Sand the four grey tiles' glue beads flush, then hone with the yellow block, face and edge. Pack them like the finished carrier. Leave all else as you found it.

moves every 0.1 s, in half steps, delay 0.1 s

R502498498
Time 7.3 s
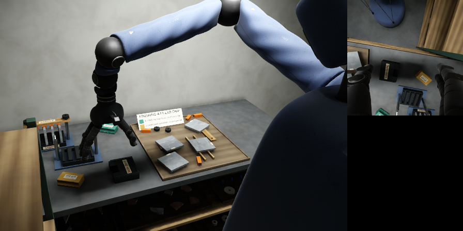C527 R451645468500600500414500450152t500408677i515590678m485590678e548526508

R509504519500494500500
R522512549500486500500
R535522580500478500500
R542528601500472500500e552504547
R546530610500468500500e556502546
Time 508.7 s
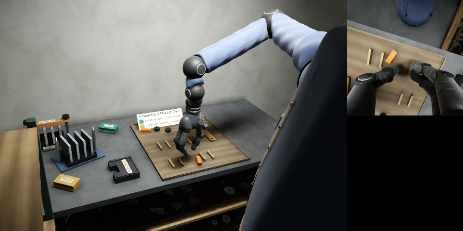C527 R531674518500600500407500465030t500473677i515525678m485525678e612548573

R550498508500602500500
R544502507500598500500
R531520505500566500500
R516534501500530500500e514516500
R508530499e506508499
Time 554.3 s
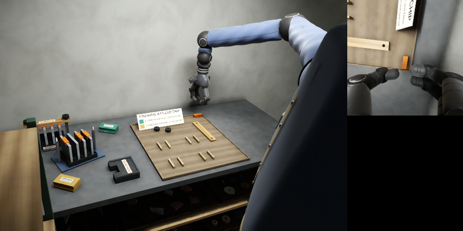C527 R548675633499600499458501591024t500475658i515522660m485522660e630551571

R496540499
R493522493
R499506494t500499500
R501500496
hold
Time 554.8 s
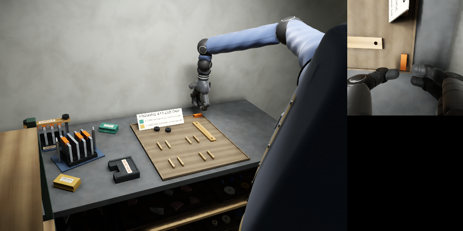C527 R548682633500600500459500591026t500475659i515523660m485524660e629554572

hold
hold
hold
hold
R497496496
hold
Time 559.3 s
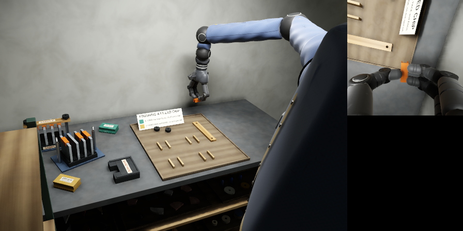C527 R539661627499600500438499578010t500482658i515514660m485514660e630547571

R401470422500460498500
R394490417500464498500e424490508
R396496417500466500500e418486505
R396496415498466500500
R398494415498466500500e411488500
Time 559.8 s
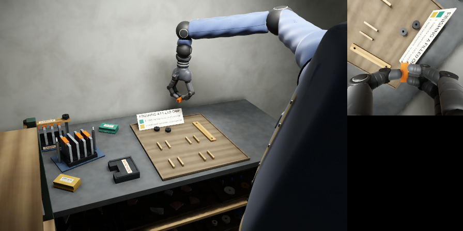C527 R509658603500600500413500550010t500482658i515514660m485514660e611544573

R398492417500466500500e408472496
R396494417500466502500e406474492
R394494415498466502500e401484489
R396496419500466500500e399492485
R396494419500466500500e398496482
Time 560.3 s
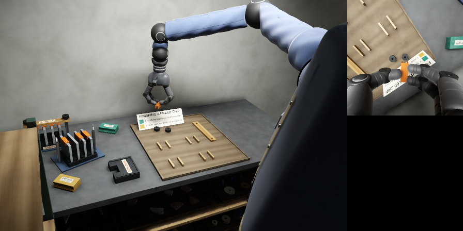C527 R483657583500600500403500522010t500482658i515514660m485514660e585537570

R398494417500466502500e397500478
R398494415500466502500e399498473
R398494417500466502500e394500468
R396494417500466500500e393500462
R396494417500466500500e392500456
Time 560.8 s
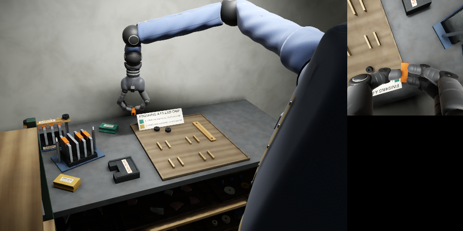C527 R454657561501600500401501490010t500482658i515514660m485514660e557535562

R396494417500466502500e393502452
R396494419500466502500e394500446
R396494417500466502500e391502438
R398496417500466502500e394506433
R398496417500466502500e396508427
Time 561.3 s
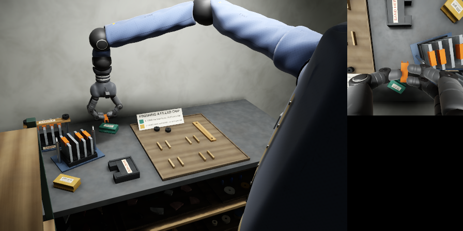C527 R423656537500600500410500456010t500482658i515514660m485514660e529534546

R398496417500466502500e396506419
R401496420500468502500
R410502427500470502500
R442516450500480502500
R476528477502492502500
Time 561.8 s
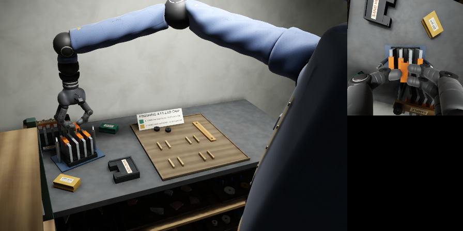C527 R401659520500600500424500435010t500482658i515514660m485514660e506536526

R495524495500498502500
R499512496
R499502496
hold
hold
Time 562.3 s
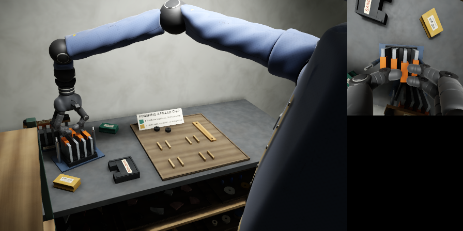C527 R400662519500600499424499434010t500482658i515514660m485514660e504539525

hold
hold
hold
hold
R504498497
R506498497
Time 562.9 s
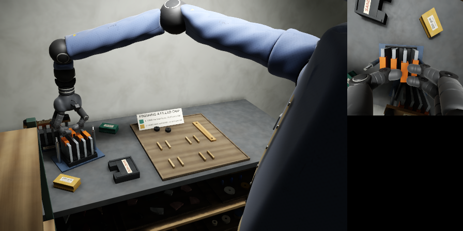C527 R400662519500600499424499435010t500482658i515514660m485514660e505539525

hold
hold
hold
R500514498496500501500
R500530498492498503500
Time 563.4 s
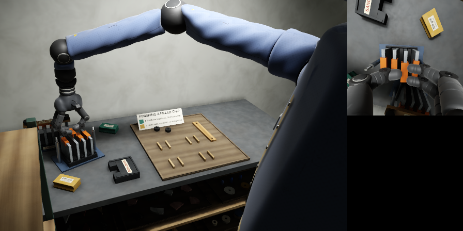C527 R400663519499600499424499434010t500482658i515514660m485514660e505540526

R500532500
R502522498
R501510494
R501502496
hold
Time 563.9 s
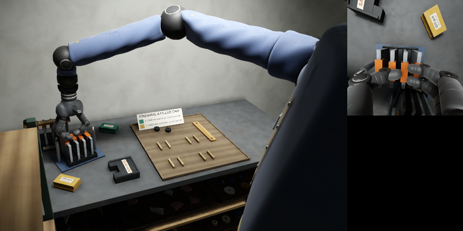C527 R400669519498600496425496434010t500481658i515514660m485514659e506544527

R502496498
hold
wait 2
R499496496
hold
hold
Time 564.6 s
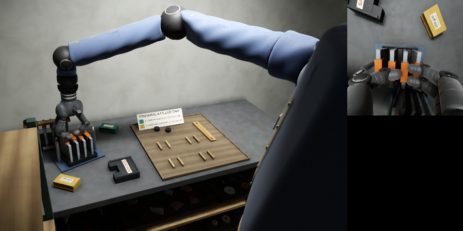C527 R400669519498600496425496434010t500481658i515514660m485514659e505544527

hold
Rt500502499i500498500m500498499
Rt500501500i500499500m500499500
Rt500498500i500502500m500502500
Rt500497500i500503500m500503500
Rt500496500i500505500m500505500
Rt500498500i500505500
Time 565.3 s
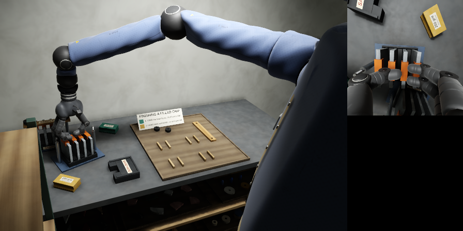C527 R400669519498600496425496434014t500479658i515516660m485516660e505544527

Rm500503500
hold
hold
hold
R501488496
R501472496e497490496
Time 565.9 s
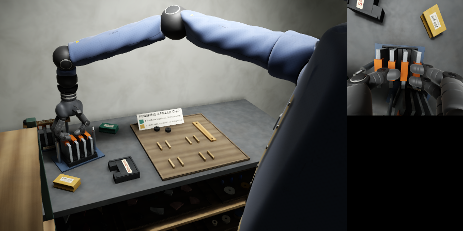C527 R400668519498600496425496434019t500478658i515520660m485519660e505544527

R502462498e497480494
R502460498498500500500
R503470495
R502480498
hold
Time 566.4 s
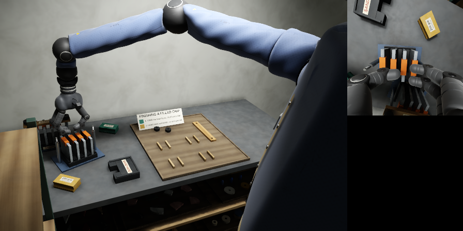C527 R400661519498600495425495434019t500478658i515520660m485519660e507538527

hold
R501496496
hold
hold
hold
R541498516502502500500t500497500i500504500m500504500
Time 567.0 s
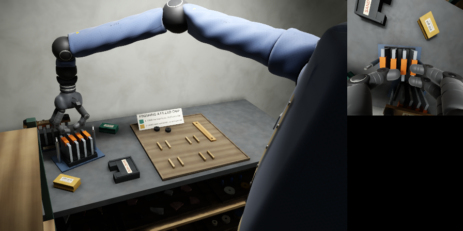C527 R400661519498600495425495434019t500478658i515520660m485519660e507538527

R584498533502504500500t500493500i500508500m500508500
R615498547500506500500e592488581
R623500550500506498500
R625500549500506498500
R623500548500506498500
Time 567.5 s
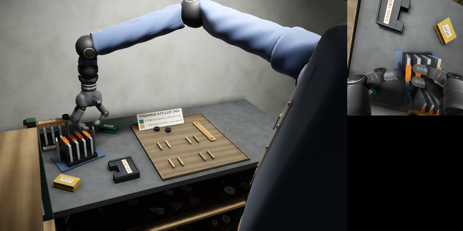C527 R425661530498600497422496437033t500471658i515527660m485527660e532535548

R623500548500506498500e607498562
R625500549500506498500e606496554
R627500551502506498500e609500550
R627502551502506498500e612506545
R625500551500506498500e615502539
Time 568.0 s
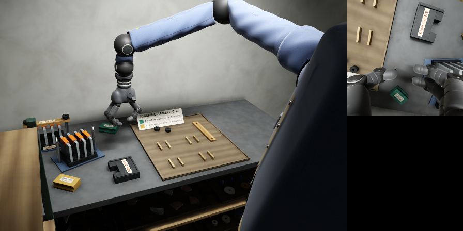C527 R459662545498600498419497442034t500471658i515528660m485527660e564533564

R625500551500506498500
R625500549502506498500
R625500549502506498500
R623498550500506498500e614510515
R625500549500506498500e615510508
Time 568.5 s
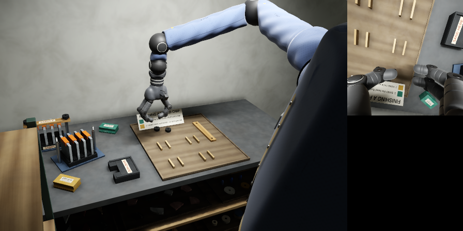C527 R493662560498600498416497446034t500471658i515528660m485527660e599535571

R625500549502506498500e618516504
R625500549502506498500
R623498552502506498500
R625502549502506498500
R625504549502506498500e619532481
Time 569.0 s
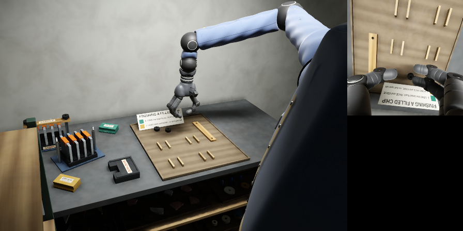C527 R527663574499600499413498451034t500471658i515528660m485527660e634542570

R619510548502508498500
R595542538502508498500
R564576522502506498500
R530576511502504498500
R507560503
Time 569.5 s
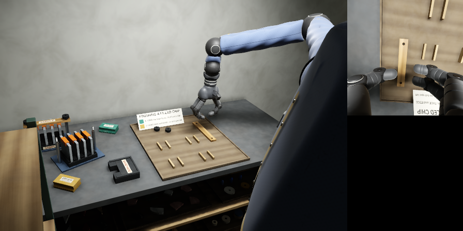C527 R552675585500600499410499457034t500471658i515528660m485527660e651550567

R500534498
R501514496
R501502496
hold
hold
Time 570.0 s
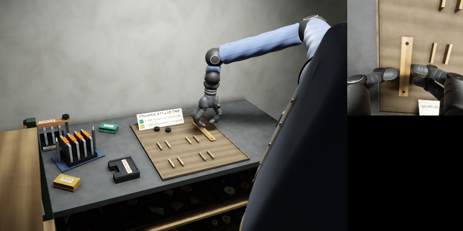C527 R553682585500600500410500457034t500471658i515528660m485527660e650551567

Re500508500
hold
hold
hold
hold
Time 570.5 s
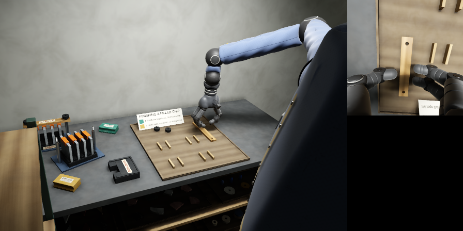C527 R552682585500600500410500457034t500471658i515528660m485527660e650551567

R501520494
R503542493
R503544493
R501534496
R499524496
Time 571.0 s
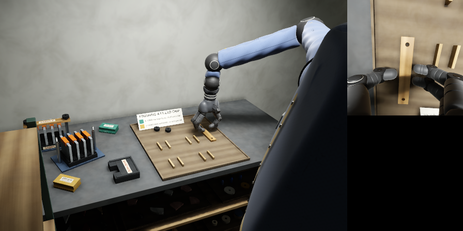C527 R553692584500600500410500457034t500471658i515528660m485527660e647553568

R501520496
hold
R500500498
hold
R502498498500502500500
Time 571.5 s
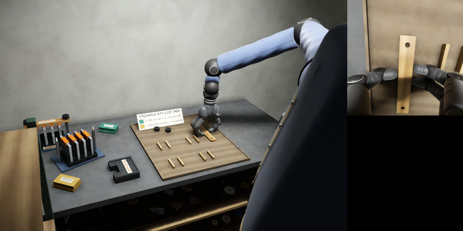C527 R553695584500600500410500457034t500471658i515528660m485527660e646554568

hold
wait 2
R499502496
hold
hold
R502500498t500505501i500496501m500497501
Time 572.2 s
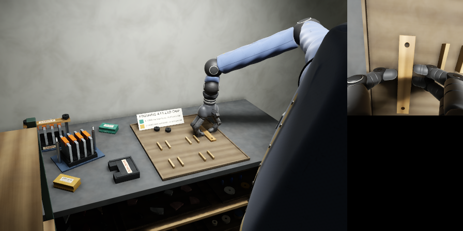C527 R553695584500600500409500458034t500471658i515527660m485527659e645554568

R502498498t500506501m500496501
Ri500495500
Rt500500499i500499499m500499499
Rt500503498i500497498m500497498
Rt500506496i500494497m500494497
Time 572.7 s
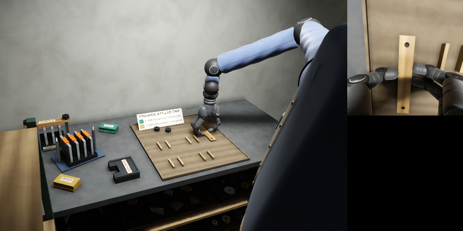C527 R553695584500600500409500458029t500474658i515525660m485525660e645554568

Rt500508497
Ri500493498m500493498
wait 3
R501486496
R501476496
R500468498
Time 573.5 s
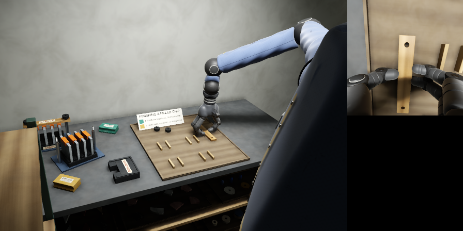C527 R553693584500600500409500458027t500475658i515524660m485524660e647554568

R500468498
R500468498
R499466496500496500500
R495448495500486500500e514504498
R486432490500474500500
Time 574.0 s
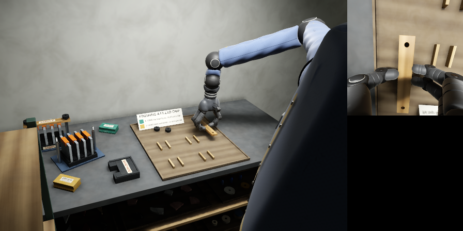C527 R552683584499600500411499454027t500475658i515524660m485524660e651553567

R454436475502464500500
R417450460502458500500
R397468451500458498500
R393478450500462498500
R397482449500464500500
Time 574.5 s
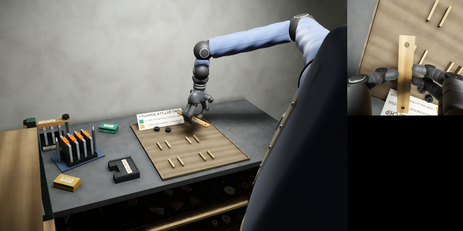C527 R531672574500600500434500425027t500475658i515524660m485524660e633549571

R399480449500464500500e397482512
R399480449500464500500e392478509
R397480449500464502500e391480503
R397482447500464502500
R399482449500464500500
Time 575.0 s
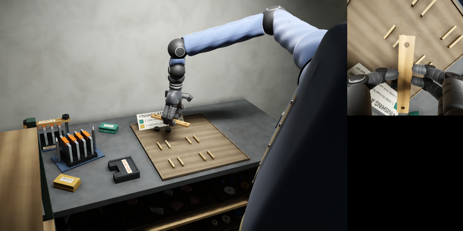C527 R503668561500600500463500407027t500475658i515524660m485524660e604544573

R399480449500464500500
R399482449500464502500e399484485
R397480449500464502500
R397478449500464502500
R399480449500464502500
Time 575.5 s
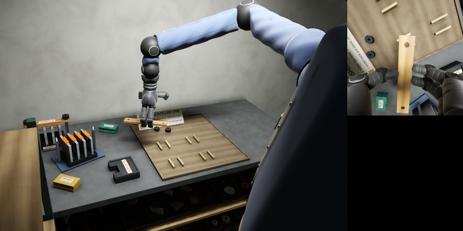C527 R475664548500600500496500400027t500475658i515524660m485524660e574539568

R399482449500464502500e398486467
R399482451500464500500
R397480449500464502500
R397482449500464502500
R399480449502464502500
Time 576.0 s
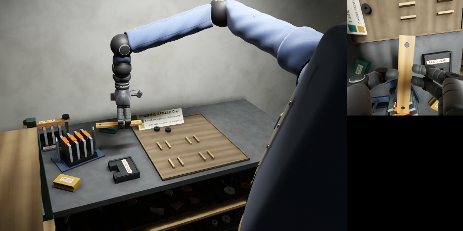C527 R444659533500600499534499406027t500475658i515524660m485524660e546536557

R399482449502466502500e398492441
R399482449500466502500e401490437
R399480449500464502500
R405484452500466502500
R432502464502476502500
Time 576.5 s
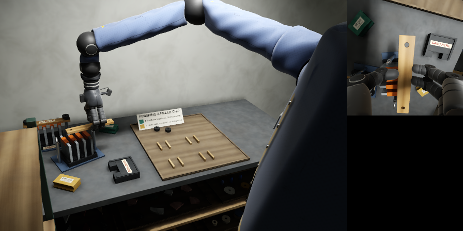C527 R417656520500600499562499421027t500475658i515524660m485524660e521532539

R462518480502486502500
R484518490500492502500
R493508497
R497500496
hold
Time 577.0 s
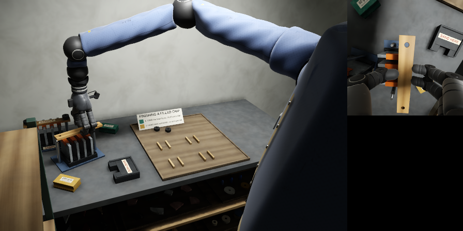C527 R413660519500600500566500425027t500475658i515524660m485524660e515535535

hold
R501498496
hold
hold
hold
hold
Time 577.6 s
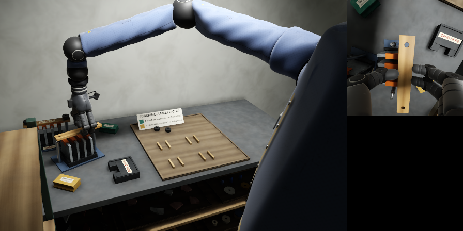C527 R413660519500600500566500425027t500475658i515524660m485524660e515535535

R487498510
R475500524
R472502529
R475504524
R486506514
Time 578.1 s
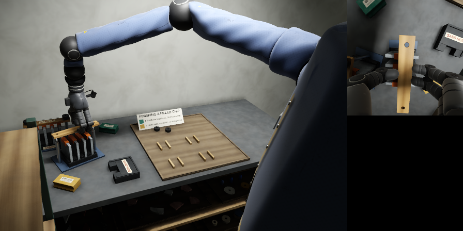C527 R407661525500600499566499425027t500475658i515524660m485524660e511537532

R496506503
R502502498
R502498498502500502500
hold
hold
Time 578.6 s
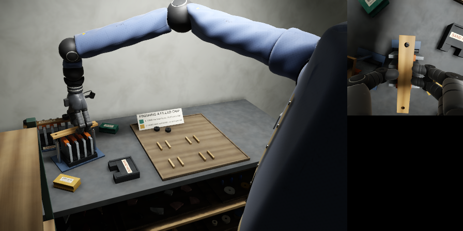C527 R407663525499600500566501425027t500475658i515524660m485524660e511538531

hold
R501504496
R503508495
R501508496
R502506498
R502504498
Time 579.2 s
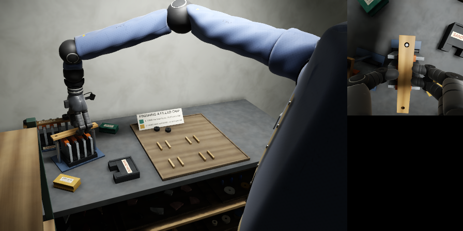C527 R407665525499600500566501425027t500475658i515524660m485524660e510540531

R502500498
hold
hold
hold
R502508498
R502518498
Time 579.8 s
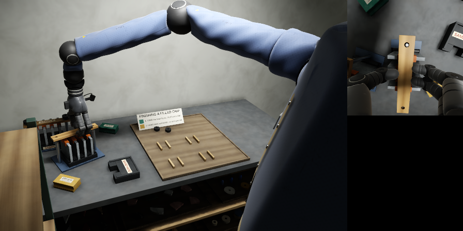C527 R407667525499600500566501425027t500475658i515524660m485524660e510540531

R502516498
R500504498
R499498496
R499498494
R501498494
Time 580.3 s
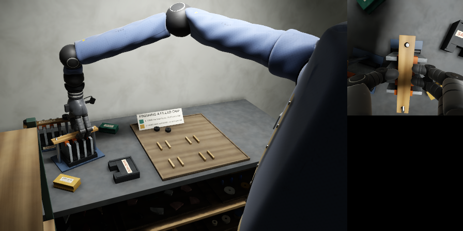C527 R406669525499600500566501425027t500475658i515524660m485524660e510542531

R503498495
R504500497
R504500499
hold
R502498500
